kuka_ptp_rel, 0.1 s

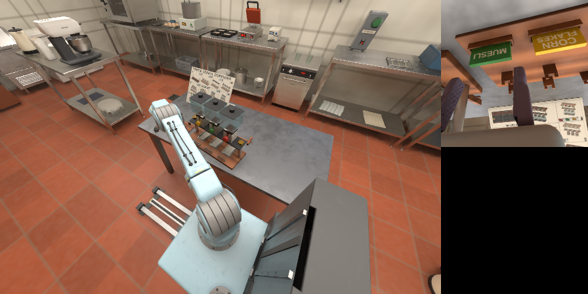R joints 27 72 0 50 -37 61 58, 677 -373 75, 0 -30 -95, 100 0 0, 65. Torso joints 534. Base. Camera -19 118 778, 34 -55 -76, -85 -52 0

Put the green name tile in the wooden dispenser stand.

; hold
